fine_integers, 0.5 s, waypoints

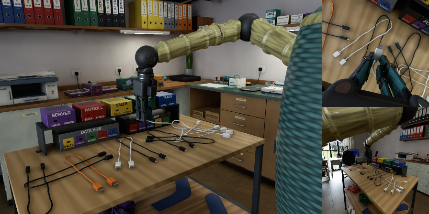R 713 -187 146, 13 -3 -99, -19 -98 1, 17. Base. Camera 132 565 398, 54 -81 -23, -84 -55 -2
71332,-18708,14585,31007,-2974,2022,1677,0,0,0

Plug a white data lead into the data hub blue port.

77473,-13447,10145,31084,-2919,2068,0,40,0,6
